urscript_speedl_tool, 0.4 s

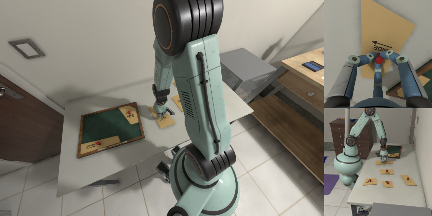R -7 655 379, 0 100 0, -95 0 -31, 9, tips 0 -11 146, 13 7 146, -11 6 146. Base. Camera 680, 0 83 55, 100 0 0

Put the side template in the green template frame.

speedl(in_tool([-0.005, 0.040, -0.079, 0.00, 0.00, 0.02]), a=5)
rq_move(240)
set_thumb([0.000, 0.003, -0.005])
set_index([-0.003, -0.001, -0.004])
set_middle([0.003, -0.003, -0.004])
set_base([0.000, 0.000, 0.000])
